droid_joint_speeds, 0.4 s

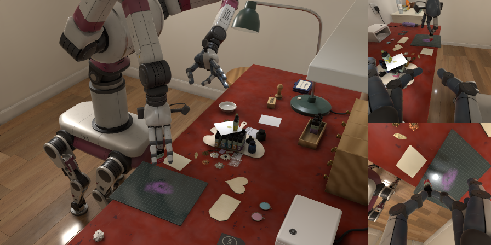R joints 170 0 -18 115 16 -30 21, 555 -359 111, 5 -5 -100, 64 -76 7, 6, tips 0 -13 144, 23 82 144, 0 11 146, -23 82 144. L joints 134 46 55 132 31 2 -38, 506 -18 168, 16 -89 -42, -99 -14 -7, 30, tips 0 25 145, 23 -102 129, 0 -23 146, -23 -102 129. Torso joints 88. Camera 1075 -1090 778, -42 72 -55, 86 51 0

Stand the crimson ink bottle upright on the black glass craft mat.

[-0.12, 0.20, -0.05, 0.10, -0.05, 0.26, -0.14, 1.00, 0.000, 0.000, 0.000, 0.000, 0.000, 0.000, 0.000, 0.000, 0.000, 0.000, 0.000, 0.000, 0.00, 0.00, 0.00, 0.00, 0.00, 0.00, 0.00, 0.76, 0.000, 0.000, 0.000, 0.000, 0.000, 0.000, 0.000, 0.000, 0.000, 0.000, 0.000, 0.000, 0.000]
